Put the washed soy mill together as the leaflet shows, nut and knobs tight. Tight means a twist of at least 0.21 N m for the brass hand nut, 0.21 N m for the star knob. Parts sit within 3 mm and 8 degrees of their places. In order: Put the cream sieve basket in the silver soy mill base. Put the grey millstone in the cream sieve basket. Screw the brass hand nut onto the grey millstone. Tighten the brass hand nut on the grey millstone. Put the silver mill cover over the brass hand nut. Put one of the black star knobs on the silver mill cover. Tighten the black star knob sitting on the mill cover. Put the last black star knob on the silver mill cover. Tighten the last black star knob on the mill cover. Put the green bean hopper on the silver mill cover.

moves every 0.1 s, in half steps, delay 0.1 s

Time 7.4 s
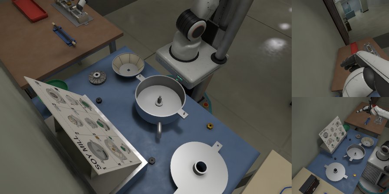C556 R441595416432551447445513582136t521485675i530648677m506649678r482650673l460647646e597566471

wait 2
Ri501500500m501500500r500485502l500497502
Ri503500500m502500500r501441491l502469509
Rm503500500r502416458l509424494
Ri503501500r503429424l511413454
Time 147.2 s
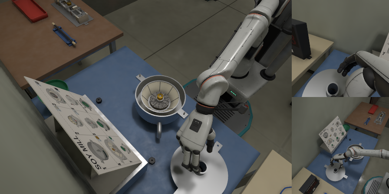C556 R566685300532591473434501425074t521519676i533614678m509614678r486557594l470556584e625595423

R508526495
R504512500
R502502502498500500500
hold
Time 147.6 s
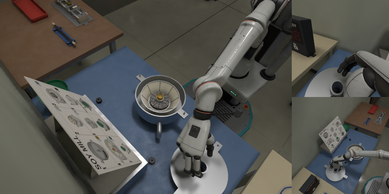C556 R568691298535589471437500422074t521519676i533614678m509614678r486557594l470556584e623597420

hold
R498516502
R498534502
R500544502
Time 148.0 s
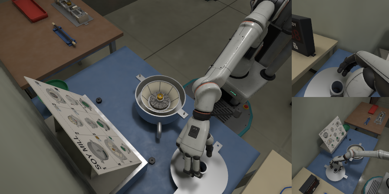C556 R567693298535589471437499422074t521519676i533614678m509614678r486557594l470556584e622597420

R500542502
R500534502
R500524502
R500512502
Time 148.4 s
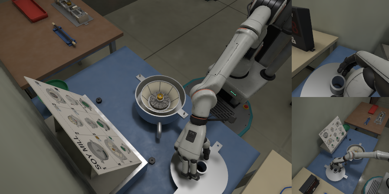C556 R567702298535589471437500422074t521519676i533614678m509614678r486557594l470556584e620600417

hold
hold
R502496502
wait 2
R500496502
hold
R500496502
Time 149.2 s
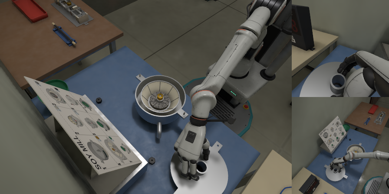C556 R567703298535589471437499422074t521519676i533614678m509614678r486557594l470556584e620600416

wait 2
Rt500506500i500495500m500495500
Rt500512500i500489500m500489500
Rt500512500i500488500m500488500
Rt500510500i500488500m500488500
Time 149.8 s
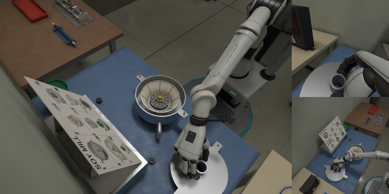C556 R567702298535589471437499422058t521527676i534607678m509606678r486557594l470556584e620600416

Rt500509500i500490500m500490500
Rt500503500i500501500m500501500
R502498502500500498500t501507498i499497499m500497498r500500498l500500499
Rt502518496i499492498m499492497r500500496l500500496
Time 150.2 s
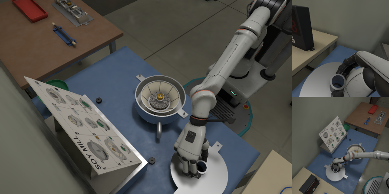C556 R567702298535589471437499422048t521532677i534602678m509600678r486557594l470556584e620600416

Rt503525494i498486497m499486496r500500496l501500496
Rr500500496l501501496
Rt503527494i499484497m500485496r500500496l501501496
Rt503527493r500500496
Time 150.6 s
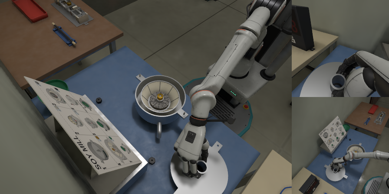C556 R567702298535589471437500422045t521534676i533600678m508599677r486557588l470556580e619600416

Rr500501496l500501497
Rr499501496l500501497
hold
R500486504500502500500r499501497l500501497
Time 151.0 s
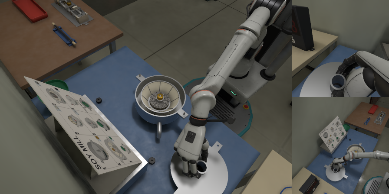C556 R567702298535589471437500422044t521533676i534600678m509598678r486557583l470558575e619600416

R497464508500506500500
R489436515498514500500
R478416523498524502500r500502498l500501499
R472408530500530502500
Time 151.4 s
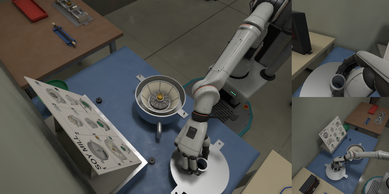C556 R566695299533589468431500428044t520533676i534599678m509598678r486558581l469559573e622598419

R472414528500530500500
R472420528500528500500t505527493r500502499
R474426528502528500500
R474426534502530500500
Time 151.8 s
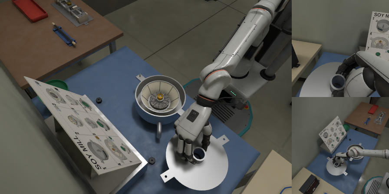C556 R560679305525589461417500445044t520533676i534599678m509598678r486560579l469560573e629593428

R473430542502532502500
R471438552500534502500
R470444558500534502500
R472454568502534500500
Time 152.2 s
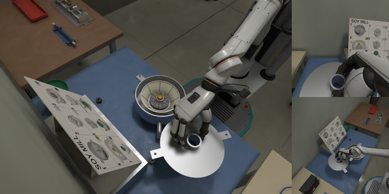C556 R553666314515588456405500468044t521533676i534599678m509598678r486561579l469560573e635589435

R473466574502536500500
R471476582502536500500
R470484590502536500500
R472488592502536500500
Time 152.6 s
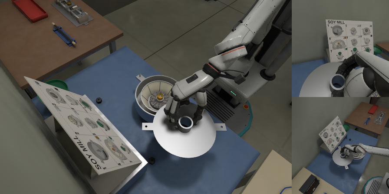C556 R545661332502589454400501497044t521533676i534599678m509598678r486561579l469560573e643587445

R472492592502536502500
R472492592502536502500
R472492592502536500500
R472490594502536500500
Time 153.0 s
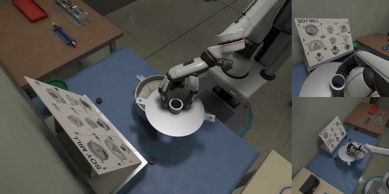C556 R538661352489588454403501524044t521533676i534599678m509598678r486561579l469560573e648587451

R472492592502536500500
R472494592502538500500
R474496589504538500500
R479508573504534500500
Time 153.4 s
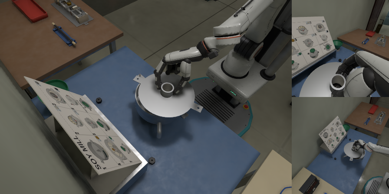C556 R532661369479588458412501547044t521533676i534599678m509598678r486561579l469560573e651587454

R487526547502530500500
R495534522502524500500
R499528508502518500500
R500516502502510500500
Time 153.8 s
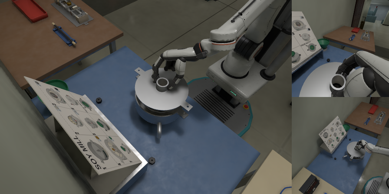C556 R529667378471589464423501564044t521533676i534599678m509598678r486561579l469560573e649587452

hold
hold
hold
hold
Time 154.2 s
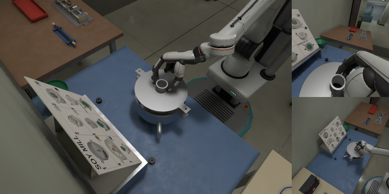C556 R529669378470589466425500566044t521533676i534599678m509598678r486561579l469560573e647587450

hold
hold
R502494502
R502496502
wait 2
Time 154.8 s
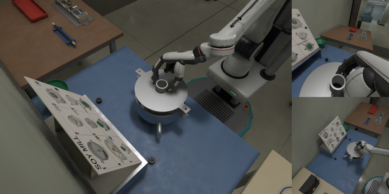C556 R529670378470589466425500566044t521533676i534599678m509598678r486561579l469560573e647587450

Rt505526493i497485496m500487495
R502494502
R504506504
R506518504502502502500
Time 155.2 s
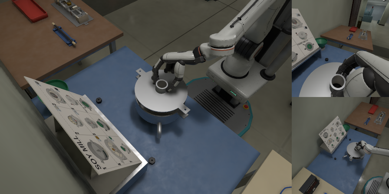C556 R529670378470589466425500566044t522533676i533599678m509597678r486561579l469560573e647587450

R506522504t503528493
R504518502
R502516502
R502516502
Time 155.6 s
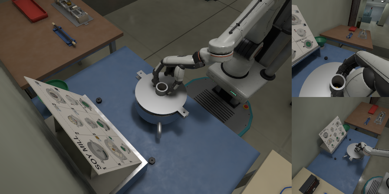C556 R529675378469589467425499566044t523533677i533599678m509597677r486561579l469560573e646587449

R502524502500500498500
R502532502
R502532502t501528492
hold
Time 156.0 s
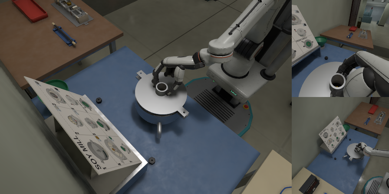C556 R529676378469589466425499566044t524532677i533599678m510597676r486561579l469560573e646587449

hold
R500512500
R498500500500500494500
R498488500
R498478500
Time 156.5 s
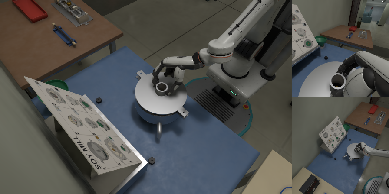C556 R529676378470589466425500566044t523532676i533599678m509597677r486561579l469560573e646587449

R498470500
R500470502498498498500
R500478502
hold
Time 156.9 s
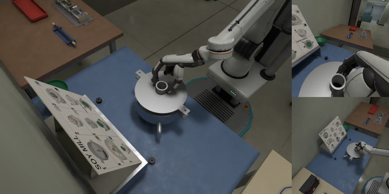C556 R529673378472590466425501566044t521533676i533599678m509597677r486561579l469560573e646587449

R502492502
Rt504528493i499486497m499487496
R502494504
R504502506500502502500
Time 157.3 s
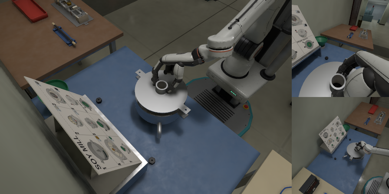C556 R529672378472590466424501566044t521533676i533599678m509597677r486561579l469560573e646587449

R508512507502502504500
R508518505
R504516502
R502516502500502500500t505528493i498485496
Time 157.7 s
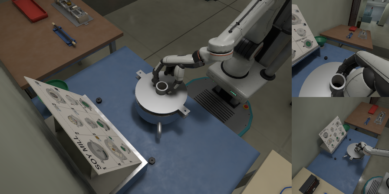C556 R529675378470590467425499566044t522533676i533599678m509597677r486561579l469560573e646587449

R502516502
R502518504
R502518504
R502520504
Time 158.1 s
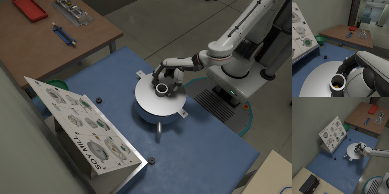C556 R529678378469589468425498566044t521532676i533598678m509597677r486561579l469560573e645587448

hold
hold
R500506502t506529492i498487497
R500492502498500494500
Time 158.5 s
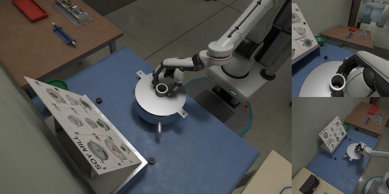C556 R529678378469589468425498566044t522532676i533598678m509596677r486561579l469560573e645587448

R498478500
R498466500
R498462500496500498500
R500466500t507528493m500487495
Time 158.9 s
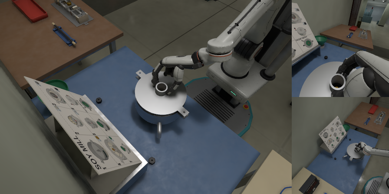C556 R529675378471590467425500566044t522532676i533599678m508597677r486561579l469560573e646587449

R500478502
hold
hold
hold
R504494504500494502500t502528493i499485496
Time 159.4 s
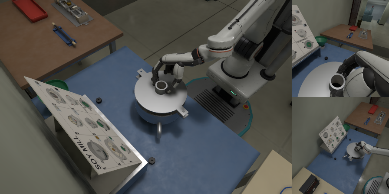C556 R528672378472590466425501566044t525532676i533599678m509596677r486561579l469560573e646587449

R506498506500490504500
R505502508500490504500
R506508506502492504500
R504512504
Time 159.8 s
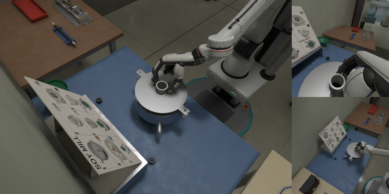C556 R529673378472590465421500562044t524532676i533599678m509596677r486561579l469560573e648587451

R502514504
R502514504
R502518502
R502526502
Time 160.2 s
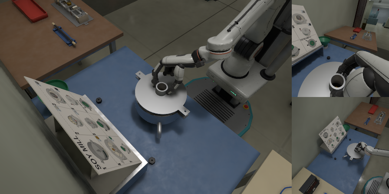C556 R529676379471589465420498560044t525532676i534599678m509596677r486561579l469560573e648587451

R502532502500500498500
R502532502t498528493i498486497m500489497
hold
hold
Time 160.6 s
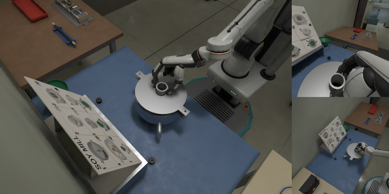C556 R529677379471589464420498559044t526532676i534599678m509595676r486561579l469560573e648587451

hold
R500502500t501521495i499488497m500491497
R500502500t500507499i500496499m500497499
Rt500499500i500501500m500501500
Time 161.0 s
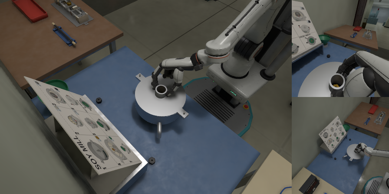C556 R529681379472589465420499560044t523533676i534600678m509596677r486561579l469560573e647587450

Rt500499500i500501500
Rt500498500i500502500m500502500
Rt500498500i500502500m500502500
Rt500495500i500505500m500507500r500499502l500499502
Rt499490500i500510500m500514500l500500504
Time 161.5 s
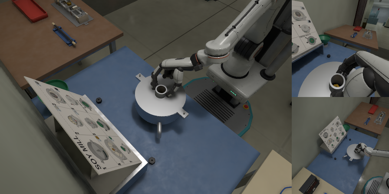C556 R529681379472589465420499560050t523530676i534603678m509599677r486561579l469560573e646587450

Rt499490500i500510500m500514501r500497508l500498505
R500496502m500509501r500498505l501497508
R500490502r500496506
R502476502r500497505l501499503
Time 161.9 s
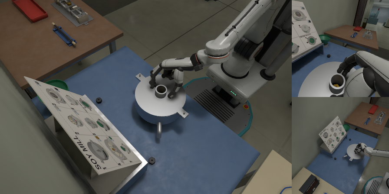C556 R529681379472589465420499560073t522519677i534613678m509614678r486558586l469556580e646587450

R502462500t499500500r500498504l501500502
R502450500r500500503l501500502
R500452502r500501502
R500462502r500501502l500499502
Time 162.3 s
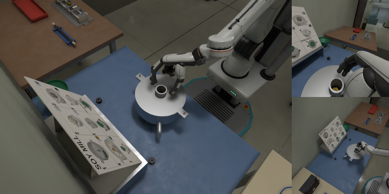C556 R529671379472589465420499560073t521519676i534613678m509614678r486556592l470556584e649587452

R500480500
R500490500r500501502
hold
hold
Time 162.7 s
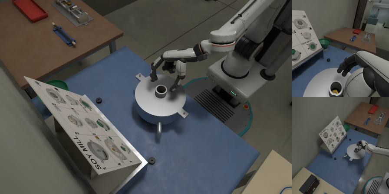C556 R529668379472589465420499560073t521519676i534613678m509614678r486557593l469555585e650587453

hold
Rt500498501i499504501m500496498
Rt500488502i496514502m498477487
Rt500476501i493521501m498458464
Rt500471498i492527498m500456442
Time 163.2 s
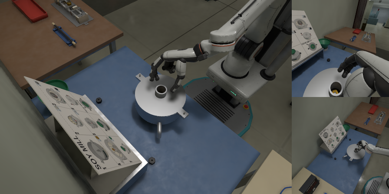C556 R529668379472589465420499560078t521512678i531623680m508598670r486557594l469555585e650587453

Rt501478497i492517497m501472449
Rt500488497i494512496
Ri497504498m501497490
Rm501500493
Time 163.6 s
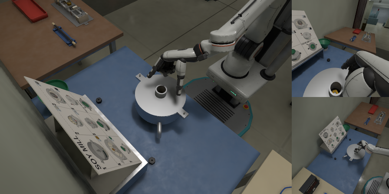C556 R529668379472589465420499560095t521485675i522642678m508561612r486557594l469555585e650587453

Rm500501494
R500500494t500511502i500497500
R503500480502498498500t500516502i500492500
R507502460504498498500t500517501i500492499
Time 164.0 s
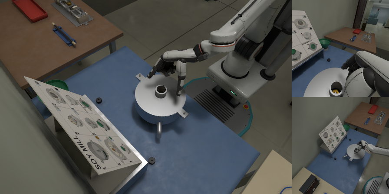C556 R529668378472589465420499560089t521490676i522638679m508562606r486557594l469555585e649587452

R510504439504498496500t500512500i500494498
R511506425504498496500t500511500i500493499
R512506415506496494500t500513500i500488500
R514508415506496494500t500512500i500486500
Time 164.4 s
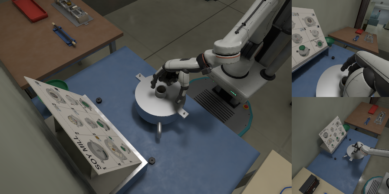C556 R532669364475591468419498559066t521508677i522629678m508562606r486557594l469555585e644587446

R514508413504496496500t500510500i500487500
R510512414504496496500t500509500i500487500
R505516416504494494500t500509500i500488500
R499524418504494494500t500509500i500488500
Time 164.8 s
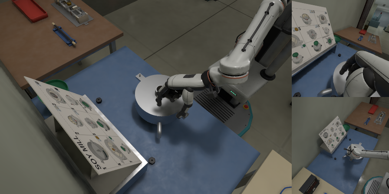C556 R535672345479594473418498557044t521521677i522611678m508562606r486557594l469555585e636590433

R493530419504496494500t500509500i500489500
R487538425506496494500t500509500i499496500
R480544433506494496500t500503500i499496500
R476552438504494496500t500504500
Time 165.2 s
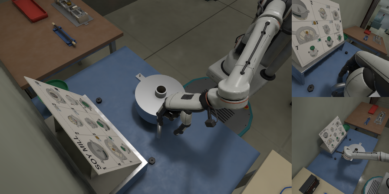C556 R533680328484596478416499554028t521532677i522601678m508562606r486557594l469555585e628597417

R469558446504496496500t500503499i500495499m500500499r500500499l501500499
R465560456504496496500t500501500i500499500m500501500r499500500l501500500
R462560461502496496500t500503499i500496499r500500499
R464558468502496498500t501509498i501491498m500500497r500501497l500501497
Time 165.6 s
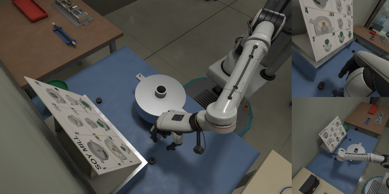C556 R527693316488598482414499552025t521534676i522599678m509562605r486557594l470555585e619608403

R468550474502496498500t500501500i500499500m500500501r500501500l500501500
R475536480t500504500i500497500m500500499r500500499l500500499
R483522489500500500500t499495501i499505501m500500502r500500502l500500502
R488512495i499502501
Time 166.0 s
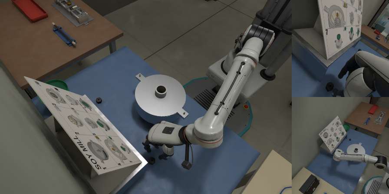C556 R521703310491598485413500550018t522539676i522595677m509562604r486557592l470556584e612619394

hold
hold
hold
hold
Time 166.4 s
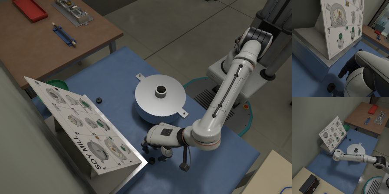C556 R520705310491598485413499550023t521535676i521598678m509561605r486558594l469556585e611621393

hold
hold
hold
R500496504
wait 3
R500516498
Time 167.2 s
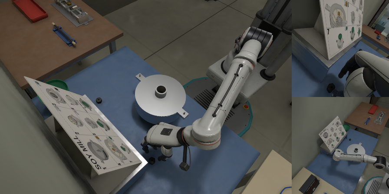C556 R520704310490598485413499550023t521535676i521598678m509561605r486558594l469556585e611621393

R500534496500498500500
R498546494
R496542496500500500500
R498534496
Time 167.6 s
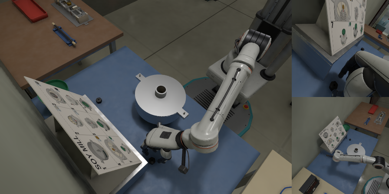C556 R520711309491598485413499549023t521535676i521598678m509561605r486558594l469556585e610624392

R498524498
R500510500
hold
hold
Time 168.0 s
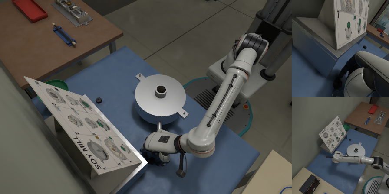C556 R519717308491598485413499550023t521535676i521598678m509561605r486558594l469556585e609626390

hold
Rt500505501i500493500
Rt500511501i500487500
Rt500512500
Rt501508498i501491498m500500499r500500499l501500499
